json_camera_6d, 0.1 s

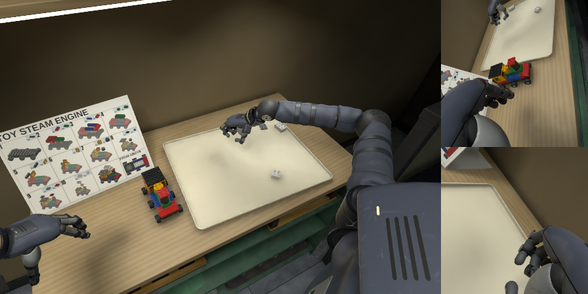R 47 -29 1049, -8 68 73, -82 -46 34, 13, tips 17 27 106, 18 66 108, 6 44 74, -10 40 66, -21 39 59. L -335 226 562, -2 71 71, -53 59 -60, 96, tips 15 12 123, 21 -106 124, 4 -106 125, -13 -107 122, -28 -104 102. Base. Camera 818, 2 -71 -71
{"right": {"position": [0.047, -0.029, 1.049], "rotation": [-0.563, 0.573, -0.595, -0.822, -0.459, 0.336], "gripper": 0.013, "thumb": [0.017, 0.027, 0.106], "index": [0.018, 0.066, 0.108], "middle": [0.006, 0.044, 0.074], "ring": [-0.010, 0.040, 0.066], "little": [-0.021, 0.039, 0.059]}, "left": {"position": [-0.335, 0.226, 0.562], "rotation": [0.846, 0.387, -0.367, -0.533, 0.593, -0.604], "gripper": 0.096, "thumb": [0.015, 0.012, 0.123], "index": [0.021, -0.106, 0.124], "middle": [0.004, -0.106, 0.125], "ring": [-0.013, -0.107, 0.122], "little": [-0.028, -0.104, 0.102]}, "base": [0.000, 0.000, 0.000]}

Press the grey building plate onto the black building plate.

{"right": {"position": [0.084, -0.054, 1.087], "rotation": [-0.711, 0.488, -0.507, -0.701, -0.556, 0.447], "gripper": 0.013, "thumb": [0.017, 0.027, 0.106], "index": [0.018, 0.066, 0.108], "middle": [0.006, 0.044, 0.074], "ring": [-0.010, 0.040, 0.066], "little": [-0.021, 0.039, 0.059]}, "left": {"position": [-0.335, 0.226, 0.562], "rotation": [0.846, 0.387, -0.367, -0.533, 0.592, -0.604], "gripper": 0.096, "thumb": [0.015, 0.012, 0.123], "index": [0.021, -0.106, 0.124], "middle": [0.004, -0.106, 0.125], "ring": [-0.013, -0.107, 0.122], "little": [-0.028, -0.104, 0.102]}, "base": [0.000, 0.000, 0.000]}
